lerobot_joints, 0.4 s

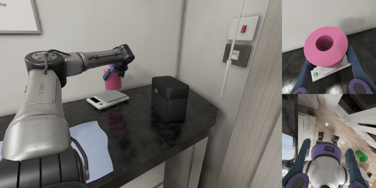R joints 151 -6 -111 62 -26 101 -118, 371 62 346, 0 0 -100, 0 -100 0, 100. L joints -13 107 9 71 58 -78 79, 399 837 165, 2 76 -65, 100 -2 1, 90. Torso joints 160. Camera 90 78 387, 50 78 -38, 84 -54 0
{"right_j1.pos": 150.7, "right_j2.pos": -5.8, "right_j3.pos": -111.1, "right_j4.pos": 61.7, "right_j5.pos": -25.6, "right_j6.pos": 100.6, "right_j7.pos": -118.3, "right_grip.pos": 100, "left_j1.pos": -12.7, "left_j2.pos": 106.6, "left_j3.pos": 9.1, "left_j4.pos": 71.5, "left_j5.pos": 58.5, "left_j6.pos": -78.0, "left_j7.pos": 78.7, "left_grip.pos": 90, "t1.pos": 160.0}

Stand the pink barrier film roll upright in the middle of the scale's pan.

{"right_j1.pos": 150.7, "right_j2.pos": -5.7, "right_j3.pos": -111.1, "right_j4.pos": 61.8, "right_j5.pos": -25.6, "right_j6.pos": 100.6, "right_j7.pos": -118.3, "right_grip.pos": 100, "left_j1.pos": -12.7, "left_j2.pos": 103.0, "left_j3.pos": 6.9, "left_j4.pos": 71.6, "left_j5.pos": 55.2, "left_j6.pos": -76.8, "left_j7.pos": 81.7, "left_grip.pos": 81, "t1.pos": 160.1}
